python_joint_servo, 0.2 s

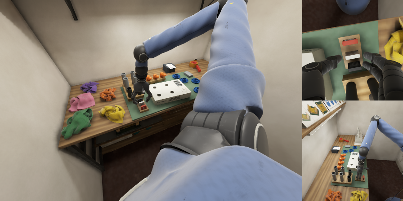R joints -39 119 27 129 -60 8 93, 560 -421 74, 3 6 -100, 58 81 7, 61, tips 0 -43 176, 15 41 178, -15 41 178. Torso joints 609. Base. Head -46 44. Camera 112 -67 628, 50 -51 -70, -72 -70 0
arm.servo_j([-0.687, 2.071, 0.476, 2.256, -1.056, 0.134, 1.621])
arm.gripper.move(0.061)
arm.move_thumb(0.000, -0.043, 0.176)
arm.move_index(0.015, 0.041, 0.178)
arm.move_middle(-0.015, 0.041, 0.178)
torso.move(0.609)
base.move(0.000, 0.000, 0.000)
head.move(-0.802, 0.766)

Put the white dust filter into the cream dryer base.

arm.servo_j([-0.691, 2.068, 0.473, 2.258, -1.051, 0.125, 1.621])
arm.gripper.move(0.062)
arm.move_thumb(0.000, -0.043, 0.177)
